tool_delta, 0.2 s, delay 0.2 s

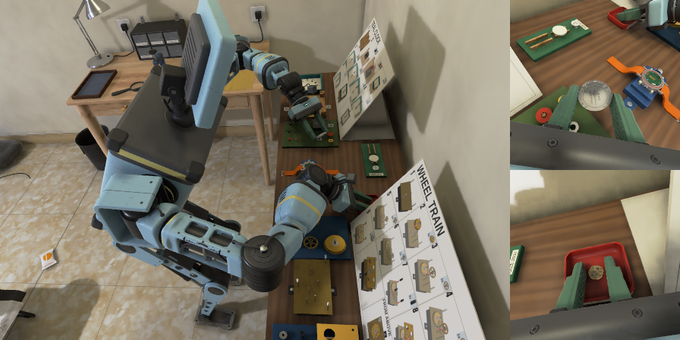R 233 868 665, 81 58 -4, -6 2 -100, 26. L 124 818 956, 42 58 -69, -86 1 -51, 42. Base. Camera 1747, -9 71 70, 99 13 0

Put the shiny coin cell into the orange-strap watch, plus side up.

R521489490503500498506 L500500500500500500490 B500500500
